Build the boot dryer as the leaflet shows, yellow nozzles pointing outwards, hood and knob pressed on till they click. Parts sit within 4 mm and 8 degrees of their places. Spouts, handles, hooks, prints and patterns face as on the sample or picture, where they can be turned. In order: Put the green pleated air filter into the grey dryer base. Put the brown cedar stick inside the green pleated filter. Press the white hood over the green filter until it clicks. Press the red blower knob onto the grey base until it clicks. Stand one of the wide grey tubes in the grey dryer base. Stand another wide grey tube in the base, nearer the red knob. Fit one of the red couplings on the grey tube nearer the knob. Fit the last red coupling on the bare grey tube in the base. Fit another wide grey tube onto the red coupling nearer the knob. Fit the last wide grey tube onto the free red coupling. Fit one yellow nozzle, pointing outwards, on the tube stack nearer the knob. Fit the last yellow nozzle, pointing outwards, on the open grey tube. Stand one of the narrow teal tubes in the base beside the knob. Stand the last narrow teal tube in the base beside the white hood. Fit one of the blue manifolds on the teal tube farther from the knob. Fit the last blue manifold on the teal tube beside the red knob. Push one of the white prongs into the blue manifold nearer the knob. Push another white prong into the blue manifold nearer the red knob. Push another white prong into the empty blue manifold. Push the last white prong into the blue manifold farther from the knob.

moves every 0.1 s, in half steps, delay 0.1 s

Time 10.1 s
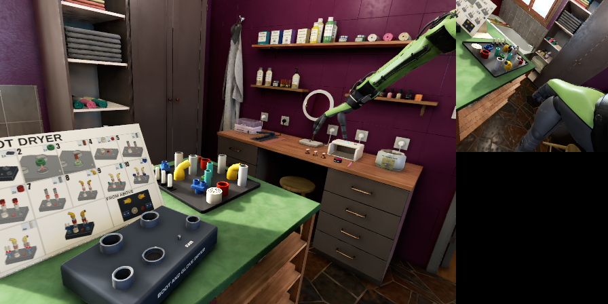C517 R615548502500600500411500546096t515488623i521606624m504606625r487607622e659456440

hold
R500492504500498500500
R501478512500494500500
R506462521500490500500
R510452525500488500500
R514440527500486500500
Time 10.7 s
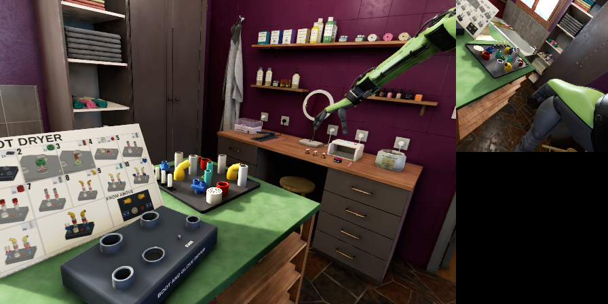C517 R616543505500600500409500542096t515488623i521606624m504606625r487607622e658456440

R517430528500486500500
R519430525500488500500
R518440518500490500500
R513462511500494500500
R505484503
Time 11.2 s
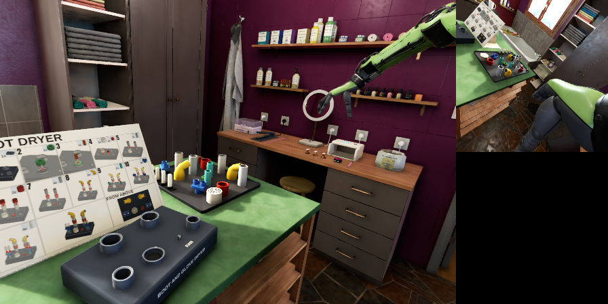C517 R621527512500600500405500532096t515488623i521606624m504606625r487607622e655453441

hold
R500500500
hold
B500500501
B500500505
B500500511
B500500517
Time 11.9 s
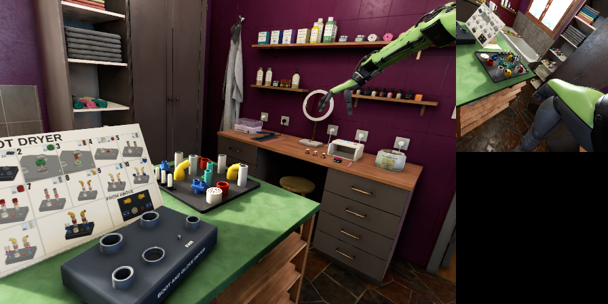C517 R620526512500600500405500531096t515488623i521606624m504606625r487607622e654453441

B500500522
R496500498 B500500526
B500500531
B500500536
R498498499 B500500542
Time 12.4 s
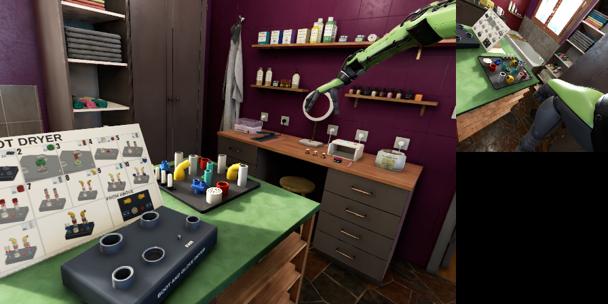C517 R603526510500600500403500523096t515488623i521606624m504606625r487607622e643453442

B500500546
B500500550
B500500554
R499500497 B500500559
B500500563
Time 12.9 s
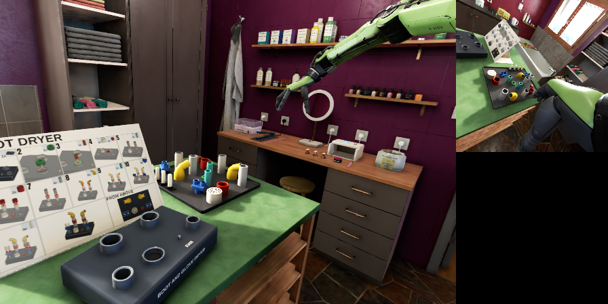C517 R570526503500600500400500506096t515488623i521606624m504606625r487607622e620452443

B500500566
B500500569
R499498497 B500500573
R499498497500498500500 B500500576
B500500579
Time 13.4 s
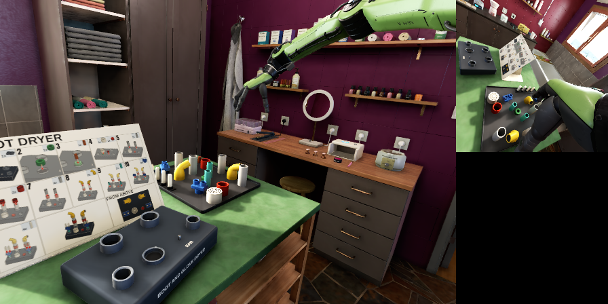C517 R525526482500600500402500481096t515488623i521606624m504606625r487607622e589452436

B500500581
B500500584
B500500585
B500500586
B500500587
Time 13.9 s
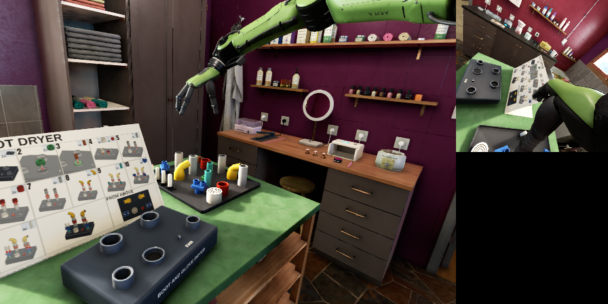C517 R479526442500600500412500452096t515488623i521606624m504606625r487607622e554452418

B500500589
B500500590
R499500497 B500500590
B500500589
B500500589
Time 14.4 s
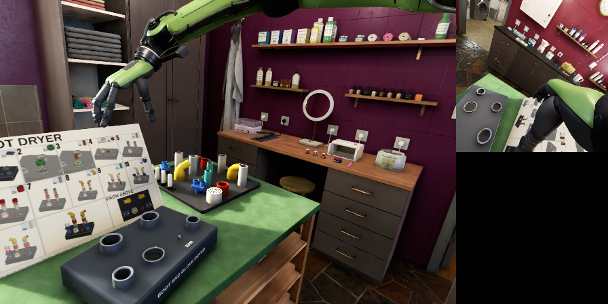C517 R445526387500600500432500427096t515488623i521606624m504606625r487607622e524452388

R502498501500500500500 B500500589
B500500587
B500500586
B500500584
B500500583
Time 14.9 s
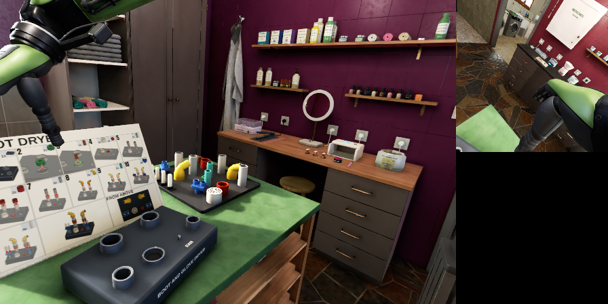C517 R431526324500600500459500409096t515488623i521606624m504606625r487607622e506452350

B500500580
B500500578
B500500574
B500500571
B500500567
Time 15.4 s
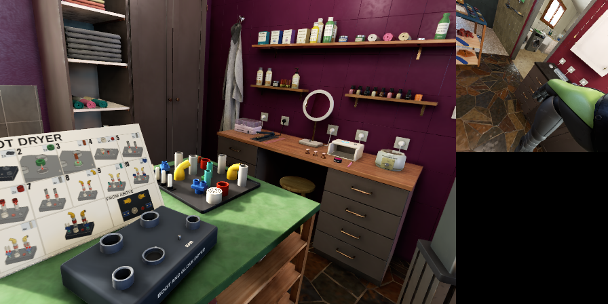C517 R437526266500600500487500401096t515488623i521606624m504606625r487607622e500452312

B500500564
R499500502 B500500560
B500500557
B500500552
B500500548
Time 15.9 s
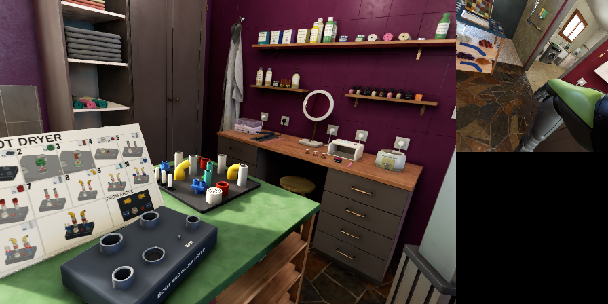C517 R452526222500600500510500401096t515488623i521606624m504606625r487607622e504452282

B500500543
B500500539
R499498502 B500500534
B500500528
R499500502 B500500523
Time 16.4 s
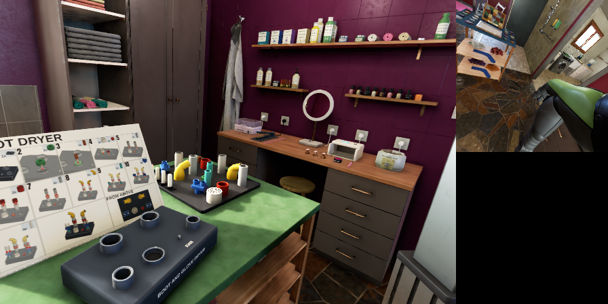C517 R469526196500600500526500403096t515488623i521606624m504606625r487607622e510452263

B500500518
R498500504 B500500513
B500500508
B499500502
B496500494
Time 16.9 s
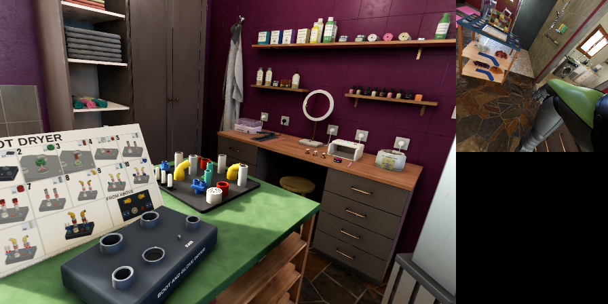C517 R476526187500600500531500405096t515488623i521606624m504606625r487607622e513453256

B491500485
B485500475
R496498507500502500500 B479501466
B473501457
B467501450
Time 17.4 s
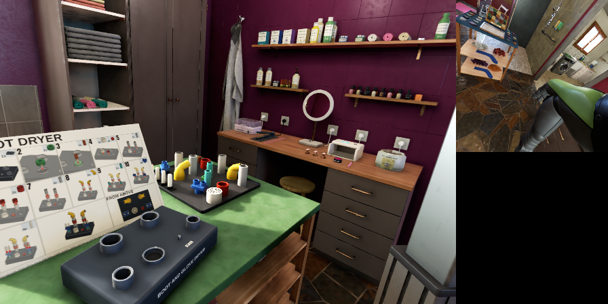C517 R467526202500600501525501403096t515488623i521606624m504606625r487607622e509453269

B463502444
R502498505 B459502436
B455503431
B451503426
B449504421
